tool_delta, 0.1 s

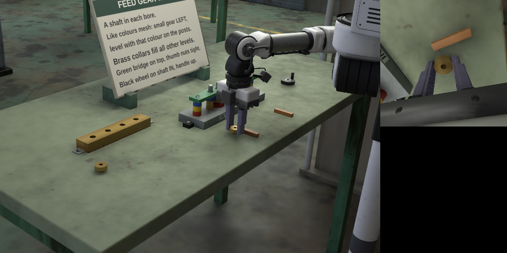R 142 568 1255, 0 100 -1, 67 -1 -74, 29. Base. Camera 1411, 2 41 91, 100 -4 0

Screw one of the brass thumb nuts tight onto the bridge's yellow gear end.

R514495472500500490472 B500500500
